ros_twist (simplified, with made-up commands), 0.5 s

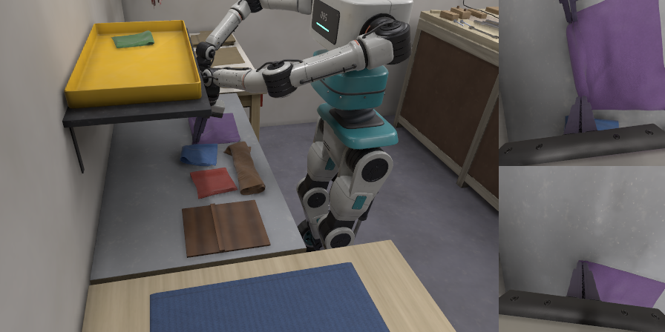R 549 -310 20, 28 13 -95, -96 2 -28, 2. L 557 -104 21, 27 -16 -95, -96 1 -27, 2. Base. Camera 657 1172 756, -19 -80 -56, -97 22 1

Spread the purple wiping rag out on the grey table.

right_twist: {linear: {x: 0.003, y: 0.000, z: 0.002}, angular: {x: 0.02, y: -0.02, z: 0.00}}
right_gripper: {position: 0.014}
left_twist: {linear: {x: 0.003, y: 0.000, z: 0.000}, angular: {x: 0.01, y: -0.04, z: 0.00}}
left_gripper: {position: 0.014}
cmd_vel: {linear: {x: 0.000, y: 0.000}, angular: {z: 0.000}}
